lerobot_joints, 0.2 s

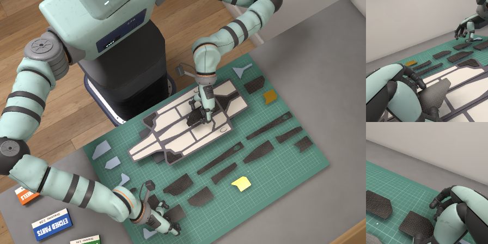R joints 121 73 -117 91 -90 21 -122, 692 -226 41, 7 50 -87, 99 -13 1, 32, tips 13 9 91, 13 70 92, 5 37 62. L joints 85 61 -58 133 67 -78 121, 502 23 70, 3 -51 -86, -99 12 -10, 23, tips 13 -15 91, 14 -63 92, 5 -38 55. Torso joints 104. Base. Camera 698 -192 1016, -21 17 -96, 63 77 0
{"right_j1.pos": 120.7, "right_j2.pos": 72.8, "right_j3.pos": -117.0, "right_j4.pos": 90.6, "right_j5.pos": -89.8, "right_j6.pos": 20.8, "right_j7.pos": -122.0, "right_grip.pos": 39, "right_thumb_x.pos": 12.9, "right_thumb_y.pos": 9.2, "right_thumb_z.pos": 91.0, "right_index_x.pos": 12.7, "right_index_y.pos": 70.0, "right_index_z.pos": 91.8, "right_middle_x.pos": 4.9, "right_middle_y.pos": 36.7, "right_middle_z.pos": 62.0, "left_j1.pos": 85.1, "left_j2.pos": 61.0, "left_j3.pos": -58.2, "left_j4.pos": 133.3, "left_j5.pos": 67.1, "left_j6.pos": -77.9, "left_j7.pos": 121.3, "left_grip.pos": 28, "left_thumb_x.pos": 13.3, "left_thumb_y.pos": -14.9, "left_thumb_z.pos": 90.9, "left_index_x.pos": 13.7, "left_index_y.pos": -62.8, "left_index_z.pos": 91.6, "left_middle_x.pos": 5.1, "left_middle_y.pos": -37.6, "left_middle_z.pos": 54.6, "t1.pos": 104.3, "forward.pos": 0.0, "left.pos": 0.0, "turn_left.pos": 0.0}

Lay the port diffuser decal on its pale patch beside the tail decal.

{"right_j1.pos": 120.7, "right_j2.pos": 72.7, "right_j3.pos": -117.0, "right_j4.pos": 90.6, "right_j5.pos": -89.8, "right_j6.pos": 20.8, "right_j7.pos": -122.0, "right_grip.pos": 39, "right_thumb_x.pos": 12.1, "right_thumb_y.pos": 8.5, "right_thumb_z.pos": 91.2, "right_index_x.pos": 12.7, "right_index_y.pos": 69.5, "right_index_z.pos": 91.0, "right_middle_x.pos": 4.9, "right_middle_y.pos": 36.3, "right_middle_z.pos": 61.8, "left_j1.pos": 79.2, "left_j2.pos": 72.8, "left_j3.pos": -54.1, "left_j4.pos": 131.7, "left_j5.pos": 69.1, "left_j6.pos": -64.1, "left_j7.pos": 106.5, "left_grip.pos": 9, "left_thumb_x.pos": 13.3, "left_thumb_y.pos": -19.9, "left_thumb_z.pos": 89.8, "left_index_x.pos": 14.4, "left_index_y.pos": -57.9, "left_index_z.pos": 90.0, "left_middle_x.pos": 5.1, "left_middle_y.pos": -37.7, "left_middle_z.pos": 54.5, "t1.pos": 104.4, "forward.pos": 0.1, "left.pos": 0.1, "turn_left.pos": 0.0}
